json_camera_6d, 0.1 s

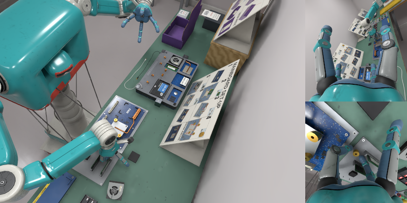R -179 220 857, -8 54 84, -53 69 -50, 26, tips 0 -20 124, 89 0 115, 0 19 123, -88 0 116. L -51 -312 856, -7 87 -49, -99 -12 -7, 126, tips 0 73 123, 73 0 123, 0 -73 123, -73 0 123. Base. Camera 866, 8 -54 -84
{"right": {"position": [-0.179, 0.220, 0.857], "rotation": [0.843, 0.485, -0.232, -0.531, 0.687, -0.495], "gripper": 0.026, "thumb": [0.000, -0.020, 0.124], "index": [0.089, 0.000, 0.115], "middle": [0.000, 0.019, 0.123], "ring": [-0.088, 0.000, 0.116]}, "left": {"position": [-0.051, -0.312, 0.856], "rotation": [0.117, -0.477, -0.871, -0.990, -0.122, -0.067], "gripper": 0.126, "thumb": [0.000, 0.073, 0.123], "index": [0.073, 0.000, 0.123], "middle": [0.000, -0.073, 0.123], "ring": [-0.073, 0.000, 0.123]}, "base": [0.000, 0.000, 0.000]}

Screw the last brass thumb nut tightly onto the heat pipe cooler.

{"right": {"position": [-0.179, 0.220, 0.857], "rotation": [0.843, 0.485, -0.232, -0.531, 0.687, -0.495], "gripper": 0.028, "thumb": [0.000, -0.021, 0.124], "index": [0.092, 0.000, 0.112], "middle": [0.000, 0.021, 0.123], "ring": [-0.094, 0.000, 0.111]}, "left": {"position": [-0.051, -0.312, 0.856], "rotation": [0.117, -0.478, -0.871, -0.990, -0.121, -0.066], "gripper": 0.126, "thumb": [0.000, 0.073, 0.123], "index": [0.073, 0.000, 0.123], "middle": [0.000, -0.073, 0.123], "ring": [-0.073, 0.000, 0.123]}, "base": [0.000, 0.000, 0.000]}
